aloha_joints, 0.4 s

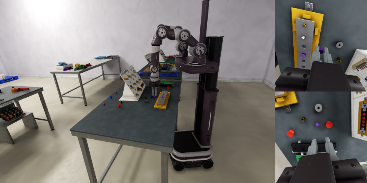R joints 1 19 49 108 -2 4 -69, 327 -193 122, 0 0 -100, 94 -34 0, 25. L joints -3 47 19 109 0 5 74, 399 169 88, 1 0 -100, 94 -34 1, 13. Torso joints 864. Base. Camera 550 1304 569, 0 -93 -36, -100 3 -7
[-0.058, 0.817, 0.335, 1.896, -0.008, 0.081, 1.295, 0.13, 0.012, 0.334, 0.856, 1.884, -0.027, 0.066, -1.211, 0.27, 0.864, 0.000, 0.000, 0.000]

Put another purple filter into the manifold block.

[-0.071, 0.800, 0.433, 2.034, 0.008, -0.133, 1.291, 0.00, 0.011, 0.331, 0.877, 1.865, -0.027, 0.066, -1.211, 0.27, 0.866, 0.000, 0.000, 0.001]
